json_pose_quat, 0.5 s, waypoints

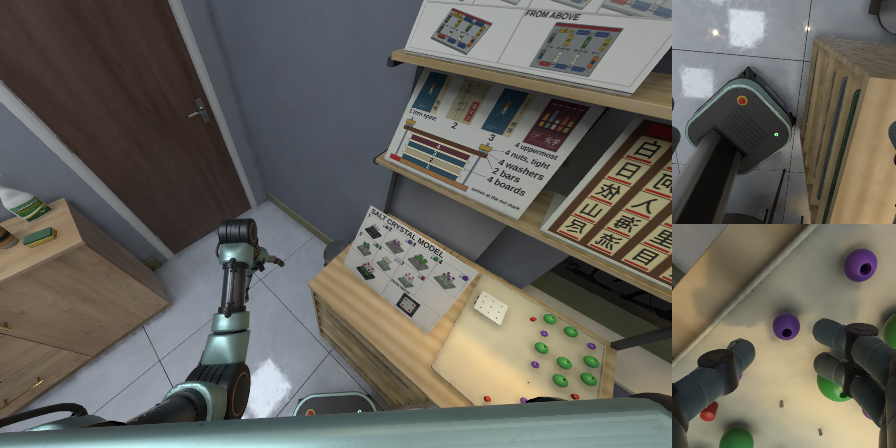R 51 -671 833, 9 4 -99, -9 100 3, 35, tips 0 -27 146, 12 26 147, -12 26 146. L 475 213 1006, 0 0 -100, 73 -68 0, 126, tips 0 75 145, 12 -74 147, -12 -74 147. Base. Camera 129 -6 1659, 66 -3 -75, -4 -100 0
{"right": {"position": [0.051, -0.671, 0.833], "rotation": [0.047, -0.045, 0.998, 0.019], "gripper": 0.035, "thumb": [0.000, -0.027, 0.146], "index": [0.012, 0.026, 0.147], "middle": [-0.012, 0.026, 0.146]}, "left": {"position": [0.475, 0.213, 1.006], "rotation": [0.000, 0.917, 0.398, -0.001], "gripper": 0.126, "thumb": [0.000, 0.075, 0.145], "index": [0.012, -0.074, 0.147], "middle": [-0.012, -0.074, 0.147]}, "base": [0.000, 0.000, 0.000]}

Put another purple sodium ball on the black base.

{"right": {"position": [0.051, -0.670, 0.826], "gripper": 0.034, "thumb": [0.000, -0.025, 0.145], "index": [0.012, 0.024, 0.147], "middle": [-0.012, 0.024, 0.146]}, "left": {"position": [0.474, 0.213, 1.006], "rotation": [0.001, 0.917, 0.398, -0.002]}}
